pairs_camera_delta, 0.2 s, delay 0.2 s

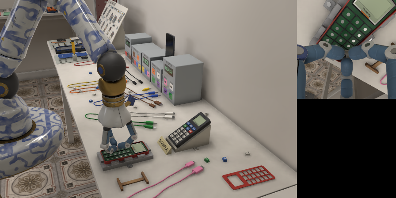R -94 143 867, 0 90 44, 53 38 -76, 8, tips 0 -12 132, 10 6 132, -10 6 132. Base. Camera 567, 0 -89 -45

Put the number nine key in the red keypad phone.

position x=-8 y=+7 z=-8 rotation rx=-0.7 ry=+28.0 rz=+14.0 grip=-8 thumb thumb_x=+0 thumb_y=+12 thumb_z=-9 index index_x=-15 index_y=-9 index_z=-13 middle middle_x=+15 middle_y=-9 middle_z=-13
